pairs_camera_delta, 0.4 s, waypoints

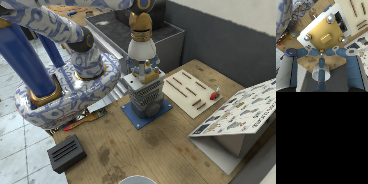R 17 -62 550, 5 66 75, 84 38 -39, 21, tips 0 -18 132, 16 9 132, -17 9 133. Base. Camera 622, -4 -68 -73

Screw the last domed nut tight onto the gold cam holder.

position x=+1 y=+1 z=+0 rotation rx=-2.8 ry=-35.5 rz=-38.9 grip=+1 thumb thumb_x=+0 thumb_y=+0 thumb_z=+0 index index_x=+0 index_y=+0 index_z=+0 middle middle_x=+1 middle_y=+0 middle_z=+0 | base forward=+0 left=+0 turn_left=+0.0
